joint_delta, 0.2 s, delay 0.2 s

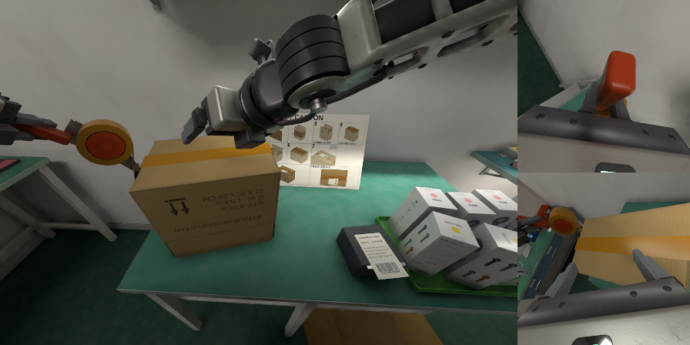R joints 139 20 -119 118 -102 25 89, 418 80 368, 48 62 -62, 56 -76 -33, 100. L joints 135 99 -116 114 -109 57 77, 476 474 356, 83 6 -55, 48 -57 67, 22. Torso joints 425. Base. Head 0 40. Camera 125 0 528, 76 0 -64, 0 -100 0

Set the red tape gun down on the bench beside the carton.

R483539530450748565390500 L471449466454469453682479 B500500500
